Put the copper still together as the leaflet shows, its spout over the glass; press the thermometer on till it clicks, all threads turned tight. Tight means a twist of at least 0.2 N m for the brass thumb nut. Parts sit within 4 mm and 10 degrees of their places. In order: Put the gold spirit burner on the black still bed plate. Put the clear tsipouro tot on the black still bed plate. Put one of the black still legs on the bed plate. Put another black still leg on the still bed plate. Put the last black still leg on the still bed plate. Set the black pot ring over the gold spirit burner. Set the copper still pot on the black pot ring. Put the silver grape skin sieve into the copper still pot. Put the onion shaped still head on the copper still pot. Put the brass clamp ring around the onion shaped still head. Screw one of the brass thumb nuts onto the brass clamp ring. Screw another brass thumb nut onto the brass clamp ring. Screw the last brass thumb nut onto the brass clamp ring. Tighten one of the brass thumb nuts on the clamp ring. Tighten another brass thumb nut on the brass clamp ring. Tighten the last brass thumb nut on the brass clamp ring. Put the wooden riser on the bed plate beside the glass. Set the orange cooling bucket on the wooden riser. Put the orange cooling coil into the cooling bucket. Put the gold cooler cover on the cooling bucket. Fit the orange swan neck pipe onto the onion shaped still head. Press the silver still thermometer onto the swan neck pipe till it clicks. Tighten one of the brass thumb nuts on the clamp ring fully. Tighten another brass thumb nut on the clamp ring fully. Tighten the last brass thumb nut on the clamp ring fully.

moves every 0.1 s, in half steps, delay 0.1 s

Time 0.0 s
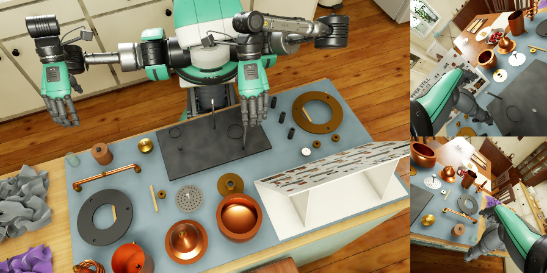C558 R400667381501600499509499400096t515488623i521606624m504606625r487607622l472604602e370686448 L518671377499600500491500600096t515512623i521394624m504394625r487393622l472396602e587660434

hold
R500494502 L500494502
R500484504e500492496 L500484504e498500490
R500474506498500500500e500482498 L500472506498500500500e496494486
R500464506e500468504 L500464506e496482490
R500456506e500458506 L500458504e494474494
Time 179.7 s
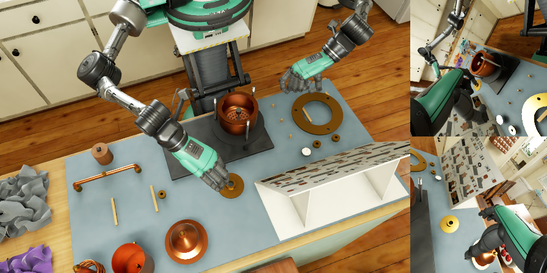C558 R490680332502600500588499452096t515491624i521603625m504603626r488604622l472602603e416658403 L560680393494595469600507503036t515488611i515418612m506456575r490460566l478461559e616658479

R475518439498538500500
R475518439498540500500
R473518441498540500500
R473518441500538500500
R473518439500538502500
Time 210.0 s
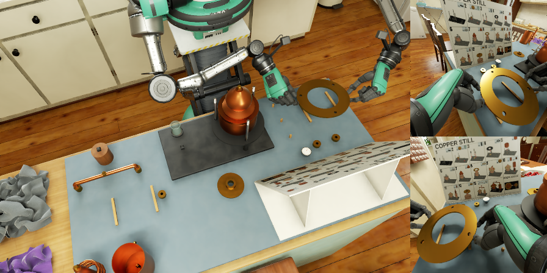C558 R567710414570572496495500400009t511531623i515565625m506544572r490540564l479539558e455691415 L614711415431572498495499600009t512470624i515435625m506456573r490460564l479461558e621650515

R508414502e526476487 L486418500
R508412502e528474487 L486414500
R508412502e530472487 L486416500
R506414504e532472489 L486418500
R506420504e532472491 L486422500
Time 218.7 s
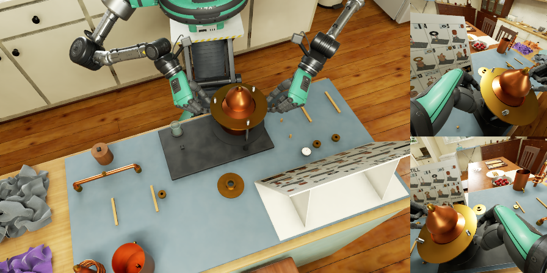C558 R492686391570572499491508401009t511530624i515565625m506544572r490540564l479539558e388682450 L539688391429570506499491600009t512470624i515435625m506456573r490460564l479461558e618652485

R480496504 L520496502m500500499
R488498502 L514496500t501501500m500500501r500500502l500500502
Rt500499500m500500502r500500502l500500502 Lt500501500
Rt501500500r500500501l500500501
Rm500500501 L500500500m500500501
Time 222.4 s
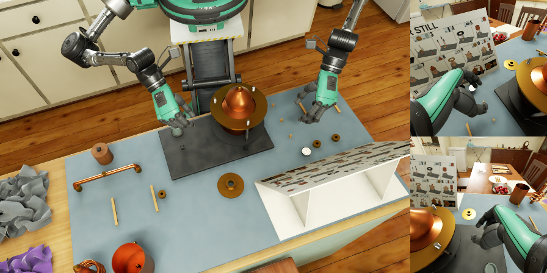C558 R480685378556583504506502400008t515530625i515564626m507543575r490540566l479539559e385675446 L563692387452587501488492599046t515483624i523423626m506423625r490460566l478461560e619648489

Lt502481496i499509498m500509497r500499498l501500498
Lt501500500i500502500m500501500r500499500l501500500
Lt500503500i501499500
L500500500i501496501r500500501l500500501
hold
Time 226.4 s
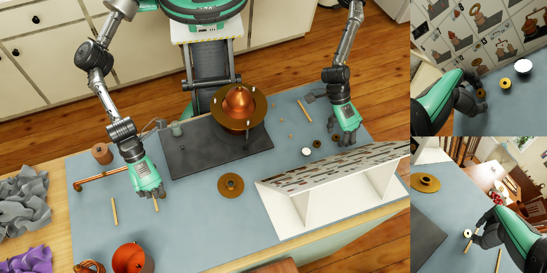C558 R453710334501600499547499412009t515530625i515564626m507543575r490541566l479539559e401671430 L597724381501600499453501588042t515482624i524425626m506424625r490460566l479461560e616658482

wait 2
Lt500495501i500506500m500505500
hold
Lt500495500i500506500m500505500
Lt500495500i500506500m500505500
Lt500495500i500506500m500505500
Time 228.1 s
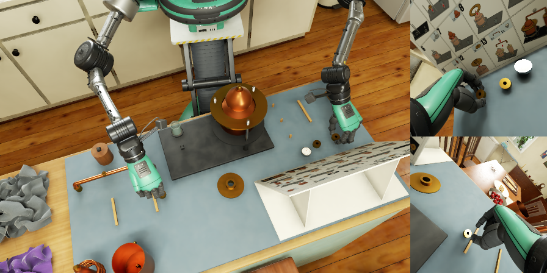C558 R453710334501600499547499412009t515530625i515564626m507543575r490541566l479539559e401671430 L597724381501600499453501588018t514471624i524438626m506438625r490460564l479461558e616658482

Li497517494r500500497
Lt504472489r500500497l500500498
Lr500500497l500500498
hold
L500496500r500499498l500499498
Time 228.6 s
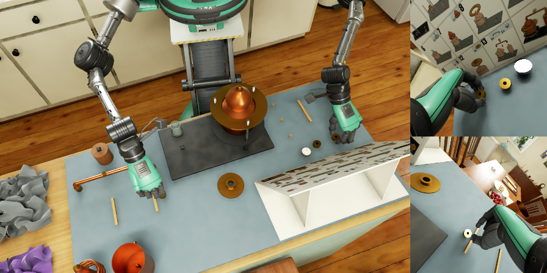C558 R453710334501600499547499412009t515530625i515564626m507543575r490541566l479539559e401671430 L597724381501600499453501588017t514470624i524438626m506438625r490460559l479460554e616658482

L500488500
L494474502
L486456506500498500500r499499499l500499499
L470442511500492502500
L454432515500488500500
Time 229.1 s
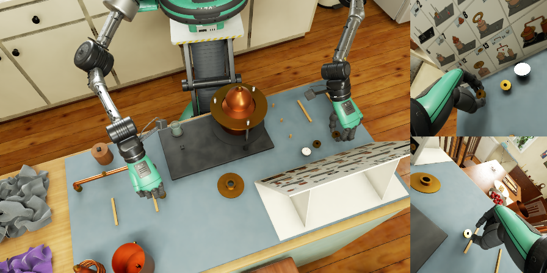C558 R453710334501600499547499412009t515530625i515564626m507543575r490541566l479539559e401671430 L596719382501600499453501588017t514470624i524438626m506438625r490459557l479459552e616657482

L442426519502486500500t505471489r500499499l500499499e498486482
L434422523502484500500e495488472
L430422523502482500500e491498464
L429424525502482500500e485506456
L429422525502484500500e481506448
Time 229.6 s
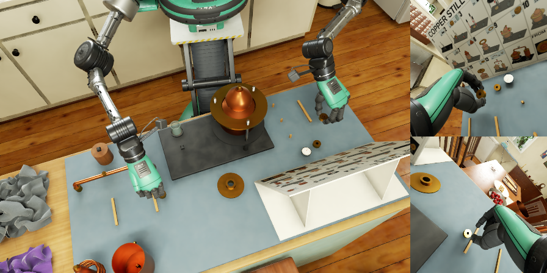C558 R453710334501600499547499412009t515530625i515564626m507543575r490541566l479539559e401671430 L580699387501600500441501581017t515470624i524438626m506438625r490458556l478458551e615654477

L430422523502484500500e475504439
L428426523502482500500e469496431
L426428523502482502500e467474429
L421440524502484500500e469440433
L419456526502484500500e467408441
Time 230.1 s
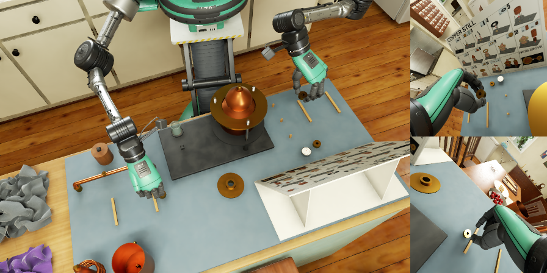C558 R453710334501600499547499412009t515530625i515564626m507543575r490541566l479539559e402671430 L561679393500600500428500570017t515470624i524438626m506438625r490458556l478458551e608652461

L419472528502484500500e463396451
Re500500500 L411486530502484500500e449404449
L407496532500484500500e437420449
L417506528500484500500e437446453
L436510521502488500500e449462465
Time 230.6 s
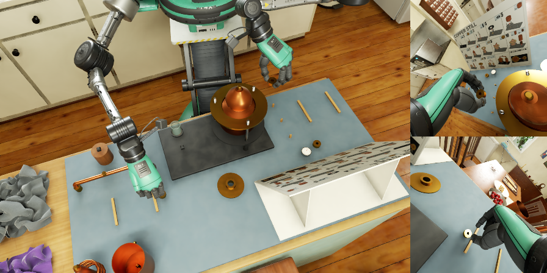C558 R453711334501600499547499412009t515530625i515564626m507543575r490541566l479539559e401671430 L538672401500600500419500558017t515470624i524438626m506438625r490458556l478458551e596629446

L460512513502494500500e466476479
L482512508e484486492
L494506504500498502500t503472489
hold
hold
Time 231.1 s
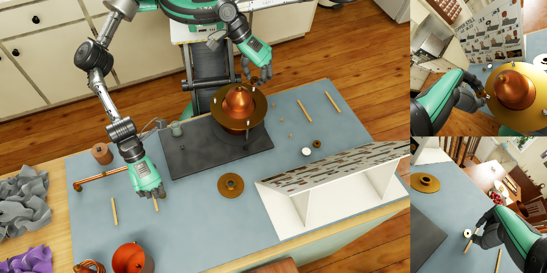C558 R453710334501600499547499412009t515530625i515564626m507543575r490541566l479539559e401671430 L528675405500600500415500553017t515470624i524438626m506438625r490458556l478458551e587622441

hold
hold
L500502502498502502500
L502506502494502502500e506490508
L502512502490500504500e506486510
L502514502490500504500e506492508
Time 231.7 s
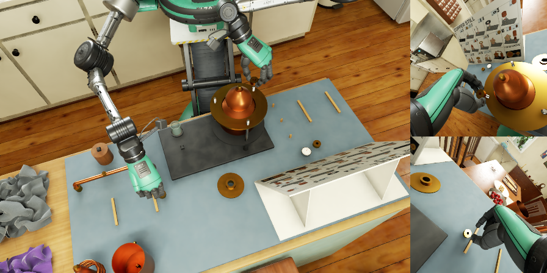C558 R453711334501600499547499412009t515530625i515564626m507543575r490541566l479539559e401671430 L528676405499600499415500553017t515470624i524438626m506438625r490458556l478458551e588622442

L500516502e502494504
L500516500e498490502
L500516500e496494500
L500516500e494492500
L500514500e494492500
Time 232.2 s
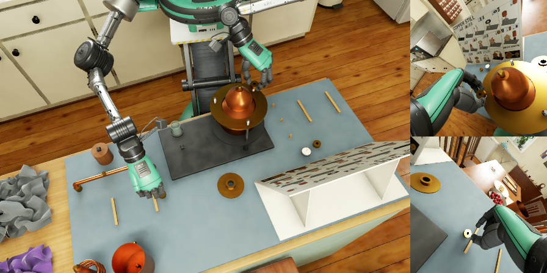C558 R453710334501600499547499412009t515530625i515564626m507543575r490541566l479539559e401671430 L528680405498600494415501553017t515470624i524438626m506438625r490458556l478458551e588620443

L500508500e496488502
L500504502e498492502
Le498498500
hold
hold
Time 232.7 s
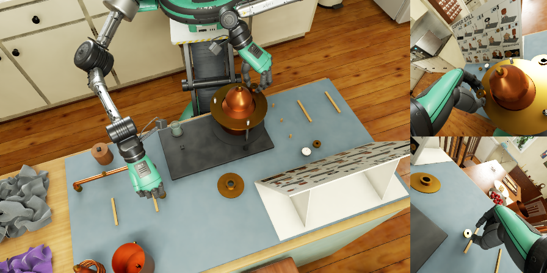C558 R453710334501600499547499412009t515530625i515564626m507543575r490541566l479539559e401671430 L528682405498600494415501553017t515470624i524438626m506438625r490458556l478458551e588618443

Lt501485496i499509498m499506498
Lt500499500i500500501m500501500
Lt500501500i500499500m500499500
Lt500502500i499499499m501499500
Lt500502500i499498499m500498500
L500502500t500502500i500498500m500498500
Lt500503500i500495500m500495500r500500503l501502502
Lt500502500i500497500m500496500r500501504l500501502
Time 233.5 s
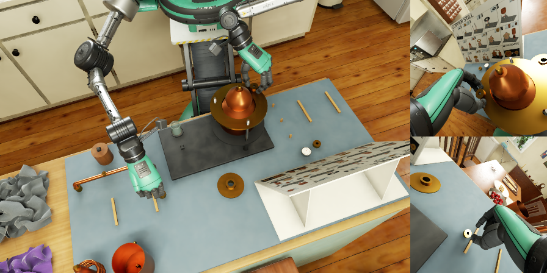C558 R453710334501600499547499412009t515530625i515564626m507543575r490541566l479539559e401671430 L528683405498600494415501553024t515474625i524434626m506434625r490458556l478458551e588618443

Lt500501500i500498499m500499500r500503504l500501504
Lt500499500i500500499r500502505l500501503
Lm500501500r500500504l501502504
Lr500500504l501502503
Ll501501504
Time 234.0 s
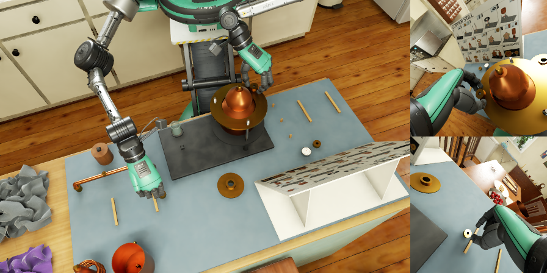C558 R453710334501600499547499412009t515530625i515564626m507543575r490541566l479539559e401671430 L528683405498600494415501553027t515474625i524432625m506432625r490460563l479461556e588618443

Lr500500502l500500502
hold
L506498508504500498500r500500501l500500501e502494504
L514498522510500496500e506476514
L505498526510500498500e496470512
L482498520e476468500
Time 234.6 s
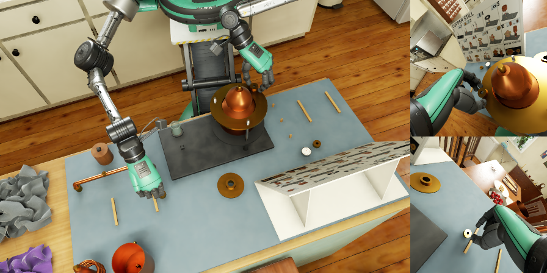C558 R453711334501600499547499412009t515530625i515564626m507543575r490541566l479539559e401671430 L530683407499600498415500553027t515474625i524432625m506432625r490460566l479461560e588616444

L468500507e464472489
L468500491i500504500e466486485
L470500477502502500500i500510499e472498483
L475502471i500515498e478502486
L485500468i499517498
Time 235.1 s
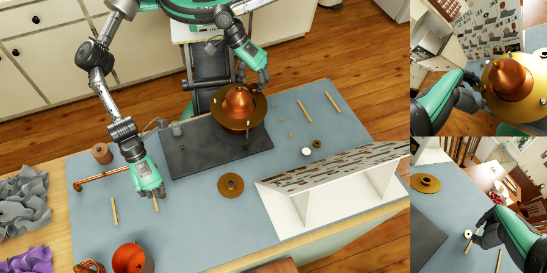C558 R453710334500600499547499412009t515530625i515564626m507543575r490541566l479539559e402671430 L526683407500600500415500552034t515474625i524421627m505429626r490460566l479461560e581610443

L499502468i499514498m501509499
L517502472i500505499m501511498
L532500483i500497501m500508498
L538498497i500494501m500501499
L534498511m500498500
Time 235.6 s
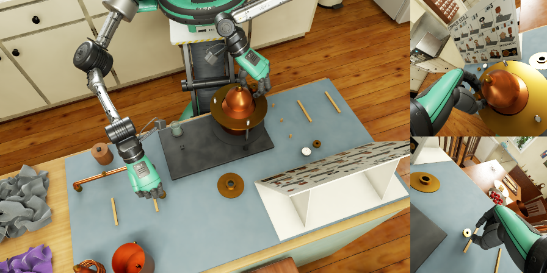C558 R452711334501600499547499412009t515530625i515564626m507543575r490541566l479539559e401671430 L527683400500600501416499554023t515474625i524437625m507435625r490460566l479461560e583612443

L526500521
L519502530t493493499
L509502536t489490498
L499502538t488487498
L483500530t491487497e482488494
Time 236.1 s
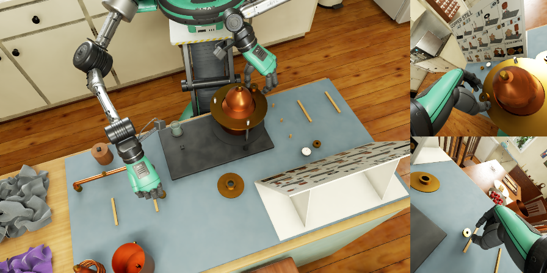C558 R452711334501600499547499412009t515530625i515564626m507543575r490541566l479539559e401671430 L532683405499600501416499554034t519482626i524433625m506433625r490460566l479461560e588612447

L466500519t498497499
L460500503t501502500
L464500489t503504501
L470500477i501508499
L477500474i500515498
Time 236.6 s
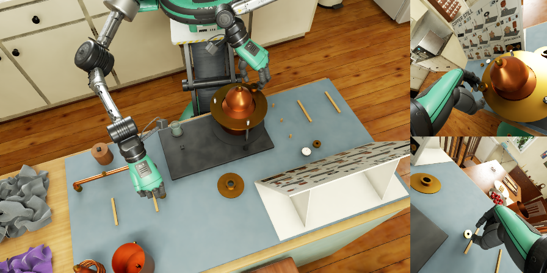C558 R453710334501600499547499412009t515530625i515564626m507543575r490541566l479539559e402671430 L526683409500600500415500553031t514473624i524421627m506433625r490460566l479461560e582610443

L485500468i499516498
L499502466i498514497m501508498
L517502472i499505499m501511498
L532498483i500497500m500508498
L538498497i500495501m500501500
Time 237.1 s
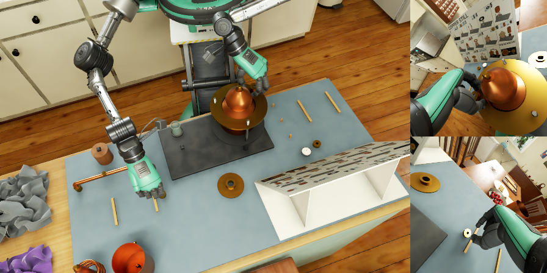C558 R452711334501600499547499412009t515530625i515564626m507543575r490541566l479539559e401671430 L525683401500600501416499554024t514474624i523438624m506432625r490460566l479461560e581612442

L534500511i501495501m500498501
L526500521e522496518
L519502530t493493499e518496516
L511504536t489490499m500499500e510496510
L499502538t488487498
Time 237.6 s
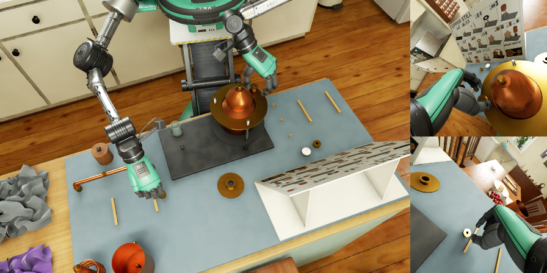C558 R452711334501600499547499412009t515530625i515564626m507543575r490541566l479539559e401671430 L531683403499600500416499554036t524483625i524432625m507433625r490460566l479461560e588612446

L481500530t492487498
L466500517t499497499
L462500503t502502501
L464500489t504504501
L470500479i500509499
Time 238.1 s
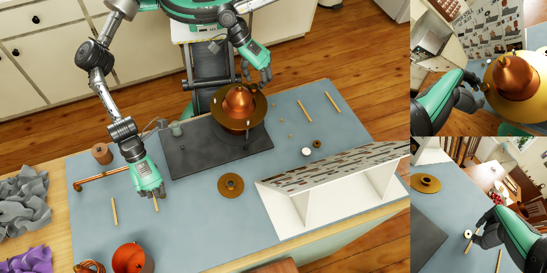C558 R453710334501600499547499412009t515530625i515564626m507543575r490541566l479539559e402671430 L527683409500600500415500553028t513471624i524425626m507432625r490460566l479461560e584611444

L477502474i499515498
L485500468i498516498m501504499
L499500468i498513498m501509498
L517502472i499504499m501511497
L532500483i500497501m500509498e526500517
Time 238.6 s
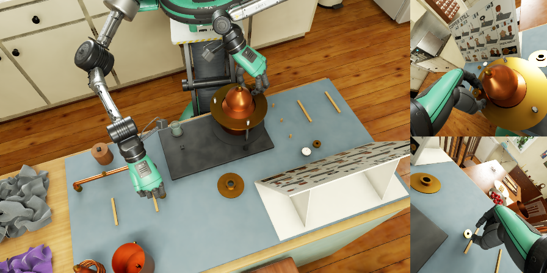C558 R453711334501600499547499412009t515530625i515564626m507543575r490541566l479539559e402671430 L524683402500600501415499553027t515474624i523436625m506428626r490460566l479461560e580611441

L540500497i501495501m500502500
L534500511m500498501
L526500521
L519500530t492494499i500499500
L511502536t489491499
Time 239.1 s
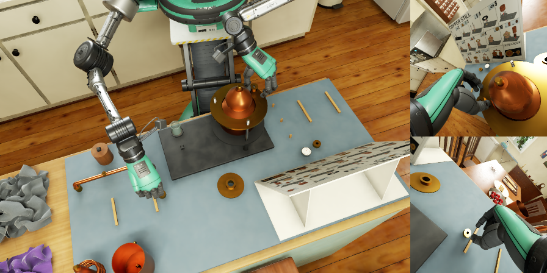C558 R452711334501600499547499412009t515530625i515564626m507543575r490541566l479539559e401671430 L531683401499600500416499554033t525481625i524433625m507433625r490460566l479461560e587612446

L499502538t488488498
L481500530t491487497
L466500517t498497499
L460500503t501502501
L464500489t504504501e468490483
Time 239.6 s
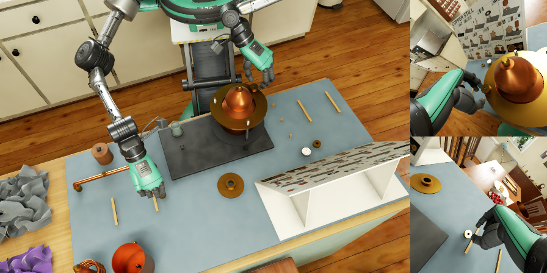C558 R453710334501600499547499412009t515530625i515564626m507543575r490541566l479539559e402671430 L529683410499600500415499553024t511471623i524431626m507433625r490460566l479461560e586611445

L470500479i500509499e472494485
L477500474i500515498
L485500468i499516498
L499502466i499514497m501509498
L517502472i499505499m500511497
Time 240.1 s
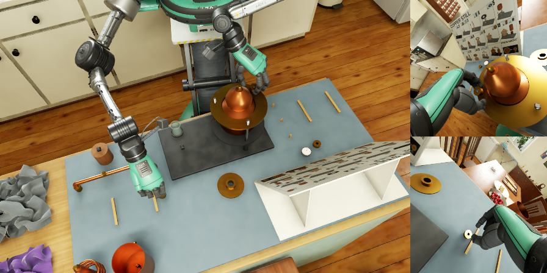C558 R453710334500600499547499412009t515530625i515564626m507543575r490541566l479539559e402671430 L525683404500600501415500553031t515474624i524433625m506424627r490460566l479461560e580611442

L532500483i500497501m500508498
L538498497i500494501m500501500
L534498511m500498501
L526500523
L519502530t493493499
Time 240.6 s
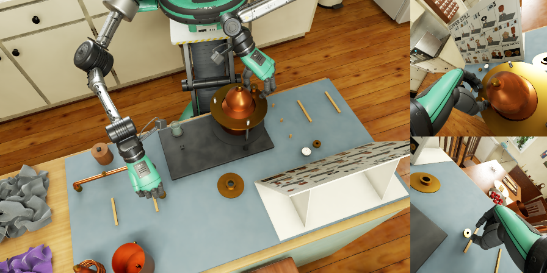C558 R452710334501600499547499412009t515530625i515564626m507543575r490541566l479539559e401671430 L530683401499600500416499554031t521480625i523433625m506434625r490460566l479461560e586612445

L509500534t489490499m500499500e510492512
L497500536t488486498
L491500526t493487498
L492500512t500498499
Lt503503500
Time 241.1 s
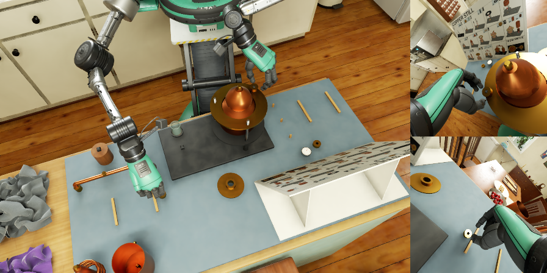C558 R453710334501600499547499412009t515530625i515564626m507543575r490541566l479539559e402671430 L531683408499600500416499554024t512471624i524432625m506432625r490460566l479461560e588611447

Lt504504501
hold
hold
hold
hold
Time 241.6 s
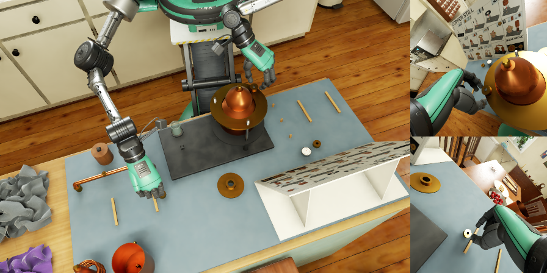C558 R453710334501600499547499412009t515530625i515564626m507543575r490541566l479539559e401671430 L531683409499600501416499554027t515474624i524432625m506432625r490460566l479461560e587611446

L482500504
L466498507
L466498497500500498500
L468500483i500507499
L473500473i501512499
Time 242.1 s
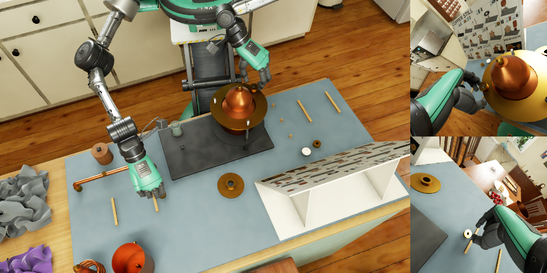C558 R453710334500600499547499412009t515530625i515564626m507543575r490541566l479539559e402671430 L527683409500600501415500553032t515474624i523422626m506432625r490460566l479461560e583610444

L479500472i500516498
L493500468i499516498m501507499
L509500470i499510498m501511498
L526500479i500499500m501510497
L538500489i500495501m500504499e528498519
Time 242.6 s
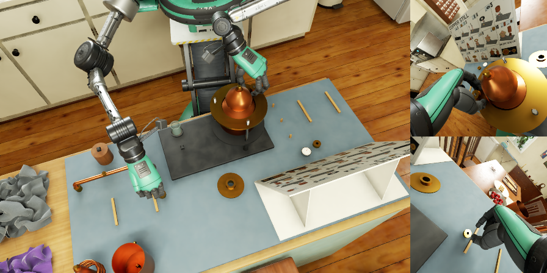C558 R452711334501600499547499412009t515530625i515564626m507543575r490541566l479539559e401671430 L525683401500600501415500553025t515474624i523438624m506431626r490460566l479461560e581612441

L536500503i500494501m500499500
L528498517
L523502526t495494499m500498501
L517502532t490491498
L505502538t489489498m500499500
